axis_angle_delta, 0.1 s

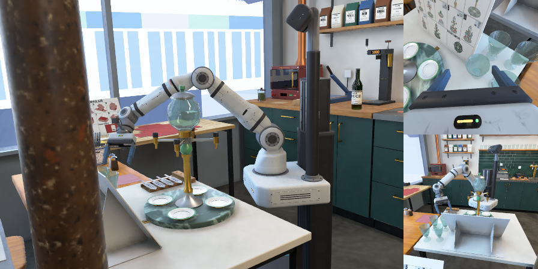R 733 84 171, 21 65 -73, 95 -31 0, 100. Base. Camera 496 1560 557, -8 -98 -20, -99 9 -5

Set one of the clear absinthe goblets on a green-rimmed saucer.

position: 2.1 0.6 -1.5; rotation: 0.49 -0.21 -0.85 3.0
base: 0.0 0.0 0.0
